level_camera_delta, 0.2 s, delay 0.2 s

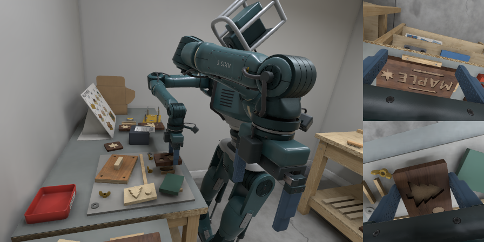R -5 418 749, 0 100 1, 27 1 -96, 76. L 151 227 287, 0 100 0, 27 0 -96, 110. Base. Camera 498, 2 32 95, 100 -7 0

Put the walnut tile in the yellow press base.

R476485540500512500490 L500500500 B500500500
